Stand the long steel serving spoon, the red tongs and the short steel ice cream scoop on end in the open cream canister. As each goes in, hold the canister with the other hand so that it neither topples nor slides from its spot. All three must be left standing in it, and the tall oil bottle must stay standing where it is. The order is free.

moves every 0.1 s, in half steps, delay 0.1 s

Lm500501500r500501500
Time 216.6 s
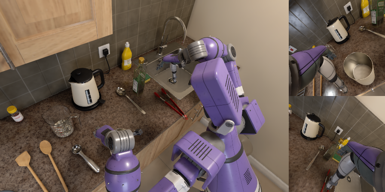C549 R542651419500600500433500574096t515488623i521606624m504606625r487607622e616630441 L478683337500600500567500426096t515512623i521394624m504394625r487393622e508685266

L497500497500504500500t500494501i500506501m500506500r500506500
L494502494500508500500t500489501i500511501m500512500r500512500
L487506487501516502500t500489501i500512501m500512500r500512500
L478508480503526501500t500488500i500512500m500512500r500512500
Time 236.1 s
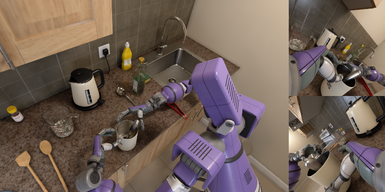C549 R500704374471530409405500530096t514472615i521616618m505617619r488616616e602692448 L483689347570534563566503425038t515480624i521427626m504427625r487427622e519717270

R517476551i500501499e535488518 L482552489500498494500
R515482537e527508510 L487540494501498496500
R510488524 L490526495501498497500
R506496511 L495512497
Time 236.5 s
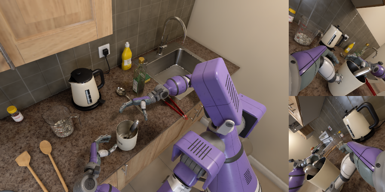C549 R503699385471530409405500531096t515474615i521620615m504621617r487621613e608687452 L479699345571530564567500426038t515480624i521427626m504427625r487427622e522721271

hold
R500500500
hold
hold
Lt500506501i500491499m500496500r500499500
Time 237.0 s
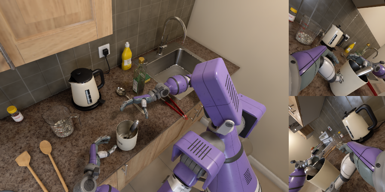C549 R504698386471530409405500530096t515474615i521620615m504621617r487621613e609688453 L478701345570529565567500426038t515480624i521427626m504427625r487427622e522721271

Lt499524500i500472496m500481499r500489500
Lt499541494i500458490m500462494r500474498
Lt501548483i500454483m500456488r500455489
Lt500534483i500470485m500463485r500458486
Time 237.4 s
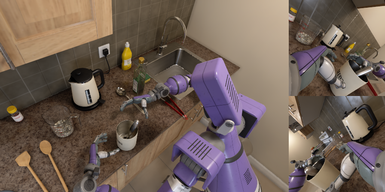C549 R504698386471530409405500530096t515474615i521620615m504621617r487621613e609688453 L479701345570529565567500426096t514510623i521393620m504400623r487409621e522721271

Li500485490r500472487
Lt500507493m500489493r500487492
Lt501503497r500493495
Lt501501498
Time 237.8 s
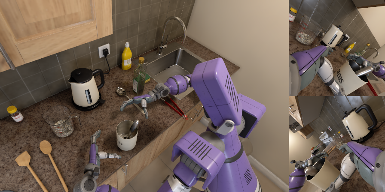C549 R504698386471530409405500530096t515474615i521620615m504621617r487621613e609688453 L478701345570529565567500426096t514535607i521371607m504371609r487373607e522721271

Rt500501501i500498502m500499501r500499501
Rt502505504i501494505m501496503r499482504
Rt502509506i502490507m502491506r500438494
Rt502512507i503489507m502488507r502425467
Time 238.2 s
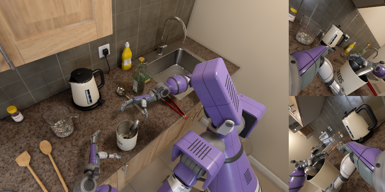C549 R504698386471530409405500530096t516476617i522617618m504618619r487610616e609688453 L479701345570529565567500426096t515536606i521371607m504369608r487369605e522721271

Rt500510505i502491505m501490506r503443451
Rm501494503r503478460
Rt498503501r501496485
Rr501500494
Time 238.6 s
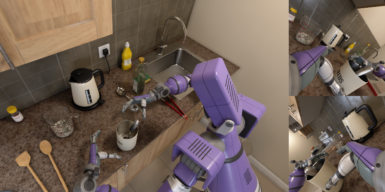C549 R504698386471530409405500530096t516487623i524606624m506607625r490540570e609688453 L479701345570529565567500426096t515536606i521371607m504369608r487369604e522721271

Rt499503501i500494501m500497500r500500497
R501500502504498499500t500508501i500489501m500491500 L506502506
R501500504510494499500t500512501i500485501m500488500 L515506512
R504498507518488498500t500511500i500488500m500488500 L527512523
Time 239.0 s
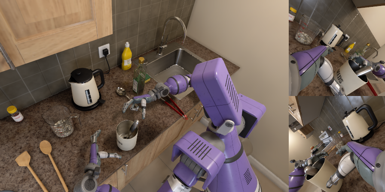C549 R504698386472531409405500530096t515491624i524599625m506604625r490540566e609688453 L479701345570529565567500426096t515536606i521371607m504369608r487369604e523721271

R507498508524482496500t500512500i500488500m500488500 L536516532
R509496509528478495500t500513500i500489500m500488500 L542518539
R511498509530478496500t500514500i500488500m500488500 L544518538e522516497
R511498509530478496500t500512500i500488500m500488500 L541516535
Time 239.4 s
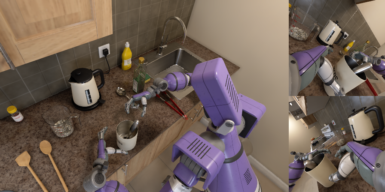C549 R506698388483546413402498518065t515506624i524583625m506588625r490540566e608687452 L486704351570530564567500426096t515536606i521371607m504369608r487369604e527725271

R511498507530478496500t500511500i500488500m500488500 L535514530
R509496508530478496500t500510500i500494500m500488500 L527510523
R509498509532478494500t500509500i500495500m500495500 L518508517
R509498508532478494500t500502500m500495500 L512506511
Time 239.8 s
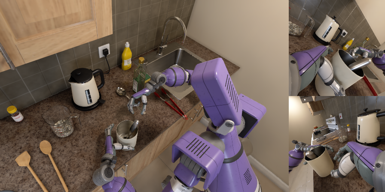C549 R509699391500566425400499499034t515522624i524570626m506571625r490540566e604682451 L494707359570529565567500426096t515536606i521371607m504369608r487369604e530728271

R509498508530478496500t500503500m500497500 L508504506
R511498507530476496500i500498499
R511500507532476496500t500507499i499496499m500496499r500500498 L501500502
R507500508532478496500t500501500i500499500m500499500r500500499e476460485
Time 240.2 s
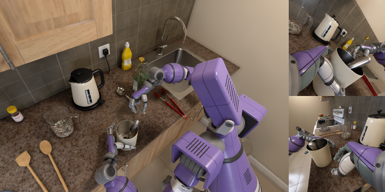C549 R512699393513581443402504483027t515525624i524566625m506567625r490540566e599676449 L495708360570529565567500426096t515536606i521371607m504369608r487369604e531729271

R504502513530478496500i500501500r500500501e478460484
R499504522530478496500m500502501r500500501
R492506528530478496500i500502500m500501500
R487508532532478496500
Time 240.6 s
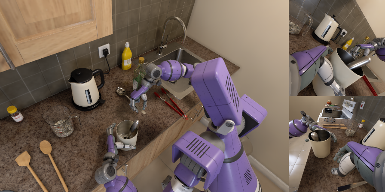C549 R512700398522591466406511469026t515526624i524567625m506567625r490540566e594668445 L495708360570529565567500426096t515536606i521371607m504369608r487369604e531729271

R484510535532478496500
R485510537530478496500
R485512537530478494500
R485512537532478496500
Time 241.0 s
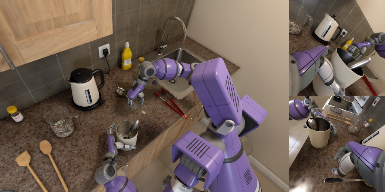C549 R509702406528595491412522457026t515526624i524567625m506567625r490540566e588664439 L495708360570529565567500426096t515536606i521371607m504369608r487369604e531729271

R485512537532478496500
R485512537530478496500
R485512537530478496500
R485512537532478496500
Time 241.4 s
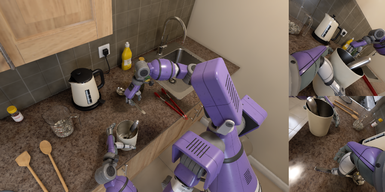C549 R506705415531594517421535450026t515526624i524567625m506567625r490540566e581661433 L495708360570529565567500426096t515536606i521371607m504369608r487369604e531729271

R485514537532478496500
R487512536530478496500
R488512534528480497500
R491508524521486499500
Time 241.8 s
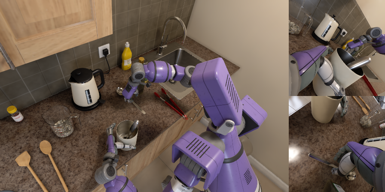C549 R503707424528586542430549448026t515526624i524567625m506567625r490540566e577660427 L495708360570529565567500426096t515536606i521371607m504369608r487369604e531729271

R492506515515490499500
R496502508
R499502503502498499500
hold
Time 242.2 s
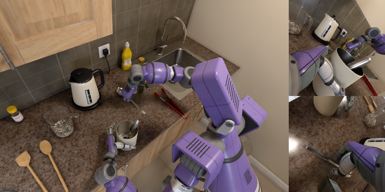C549 R501708427526582551434554448026t515526624i524567625m506567625r490540566e575660425 L495708360570529565567500426096t515536606i521371607m504369608r487369604e531729271

hold
R502512499 Lt500497503i500502503m500503503r500502502
R502524499e504502505 Lt500492508i500508507m500509507r500508507
R500540500e504514507 Lt500488510i500512510m500513510r500512510
R500548500e502530512 Lt500490508i500514510m500513509r500512509e500500500
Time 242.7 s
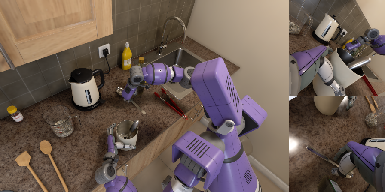C549 R502710427526582551434554448026t515526624i524567625m506567625r490540566e576661425 L495708360570529565567500426096t515535607i521371608m504371610r487370605e531729271

R500550500e501540510 Lt500492505i500513508m500512508r500512508
R501540502 Lt500503499i500513508m500512508r500512507
R500528500 Lt500508493i500511506m500512505r500511506
R500514500 Li500512504m500512503r500511503
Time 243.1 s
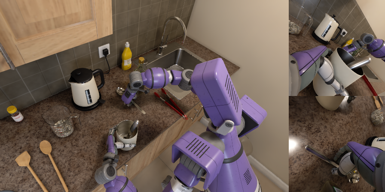C549 R502719427526582551434554448026t515526624i524567625m506567625r490540566e576667427 L495708360570529565567500426096t515524616i521388620m504387621r487385617e531729271

Lt500501499i500502501m500500499r500506501
R503504501 Lt500493504i500501500m500497499
Lt500490507i500502501m500497500
R501502502500500500500i501502501 Lt500491505m500501501
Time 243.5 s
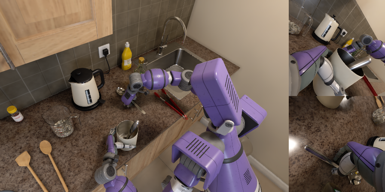C549 R502722427526582551434553448025t515526624i523566625m506567625r490540566e576668427 L495708360570529565567500426096t515529613i521394624m504394624r487397621e531729271

Rt500501500m500499500 Lt500492504i500505502m500504502r500502500
R501504502t500505500i500498501m500495500 Lt500493503i500505501m500505501r500504500
Ri500497501 Lt500494502i500505501
R503506501t500505500i500497501m500495500
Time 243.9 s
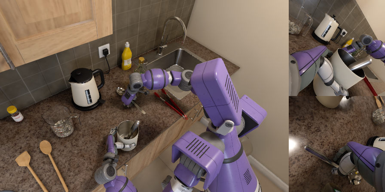C549 R501722427525582551433553448023t515527624i524564625m506566625r490540566e576668427 L495708360571529565567500426096t515519618i521400626m504397626r487399621e531729271

R501506504t500504500i500496500m500495500 Li500505501m500501500r500501500
Rt500504500i500496500m500495500 Lm500501500
R501504502t500504500i501496500m500495500 Lr500501500
R501504502t500505500i501497500m500495500
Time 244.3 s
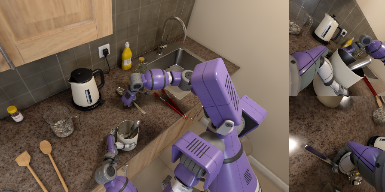C549 R502723427526582551434553448011t515533624i523558625m506559625r490540566e576669427 L495708360571529564567500426096t516518619i521400626m504399626r487401621e531729271

R501504502t500505500i500496500m500495500 Lt499497501m500501500
Rt499500500i500496501m500495500
R499504503t500499500i500498501m500498500
Rt501510497i499499499m500497498r500500499
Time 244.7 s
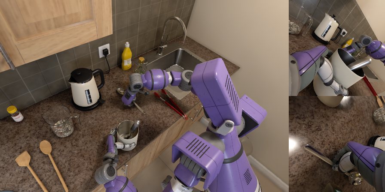C549 R502723427526582551434553448003t515536625i524554626m506554626r490540566e576669428 L495708360571529564567500426096t516518619i521400626m504400626r487402621e531729271

R501504502t501513496r500500498
Rt501516496i499499499m499495498r500500497
Rt501513496i500497499
Ri500496499m499494498r500501498
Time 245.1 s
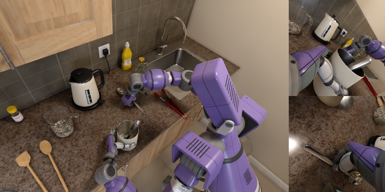C549 R502723428526582551434554448002t515537624i523553625m507554625r490540564e576669428 L495708360571530564567500426096t515518619i521400626m504400626r487402621e531729271

Rt502513496m500494497
Rt502514495i499495498
Rt502515495m500493497r500500499e503508501
Rt502517494m499493496e501524502
Ri498494498m499492496e501534502 Lt499498501i500506502
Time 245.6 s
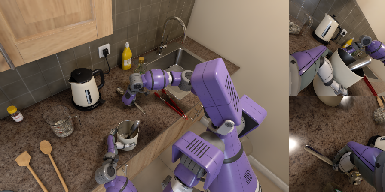C549 R502723428526582552434554448001t515537625i524553625m507553626r490541562e576669428 L495708360571530564567500426096t515518619i521400626m504400626r487402621e531729271

Rt502519493i498494497r500500499e500538500
R498500501
R498490501t503521492i498493497m499491495
R499476496498500501500
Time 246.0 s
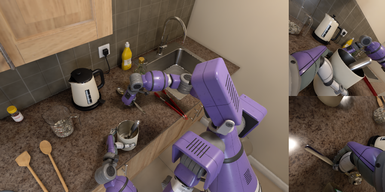C549 R502723428526582551434554448000t515538624i523553625m506553625r490541561e576675428 L495708360570529565568500426096t515520618i521398625m504401626r487402621e531729271

R499458492496502501500t503520492i498491497m499490495r500501499e502466499
R497444486493508504500t503520492i498490496e499454498
R494436477485516507500t503521491i498490496m499489494e503456497
R493438466480522509500t503522491m499487493r500500499e503462497
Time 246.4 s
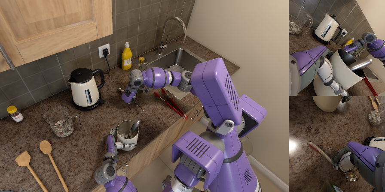C549 R502716426526583549432551448000t515540624i523552625m506553626r490542560e576669427 L495708360570529565567500426096t515522617i521399626m504401626r487402621e531729271

R493442460475524508500t503523490i498489495m499487492e505462496 Lt501494503i500506502e501500502
R492442458473526509500t503524489e508460497 Li500503501
R492442458474528511500e511464503
R492442458474528511500t503526488i497488494m501488493r500500499e512470504
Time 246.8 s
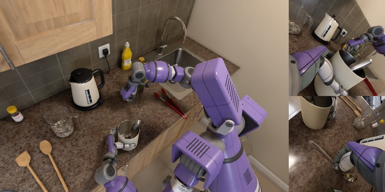C549 R500703417528592529421539453000t515540624i523552625m504551624r490542559e576661427 L495708360571529564567500426096t515521618i521401626m504401626r487402621e531729271

R494442456474528511500i497485493e511486507
R494444456474526511500i496483492e511492509
R495446460473526509500e509492508 Li499503501
R494444458473526509500t504520489i493488495m501492496r500501499e508486506
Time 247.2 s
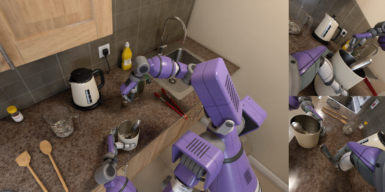C549 R499691407524597506410524464000t515550621i527551624m504546621r490542558e579657428 L495708360571529564567500426096t515521618i521401626m504401626r487402621e531729271

R494444456473526509500e513484506
R494446458474526511500m500495498 Lt502494502i500504501
R494448458472528511500t503513492i496491496m499495498
R496450457472528511500t503515491i496490495m499495498r500500499
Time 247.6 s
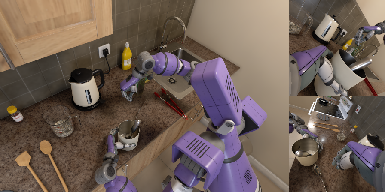C549 R498680397516597483403513479000t516559617i523546623m505541619r490543557e581654429 L495708360570529565567500426096t515521618i521401626m504401626r487402621e531729271

R496452457473526509500t504516490i497489494m499495497
R496456457473526509500t505517489i497489494
R496458455474528511500t504517488i497489493m499495496
R496462457474528511500t503512493i498492495m499498498r500501498
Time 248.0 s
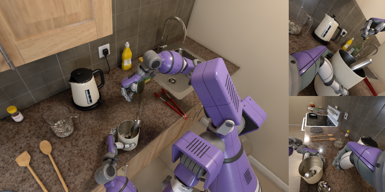C549 R496669387504593462400503497000t515559617i522545622m505539618r490543557e583652432 L495708360570529565567501426096t516519619i521401626m504401626r487402621e531729271

R494462458473526509500t500504499i499496497m499502500 Lt500497501i499505501
R496460455472526510500t499496503i501500498m499506502r500501498e511480503
R495460453472526511500t497488507i500505501m499509504r500501498e513478502
R497460454474528511500t498483508i501507501m500510504r500501499
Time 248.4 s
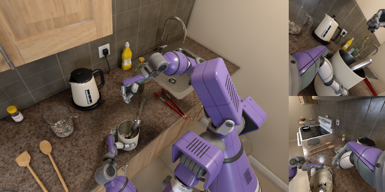C549 R495662378491585448401499514000t516560617i524545621m505541618r490544555e586649433 L495708360570529565567501426096t516519619i521401626m504401626r487402621e531729271

R496462455474528511500i501506502m500508504r500499502
R495462453474528511500r500498504
R497460453472526510500t497485505i501503501r500498505
R497462454473526509500i502502501
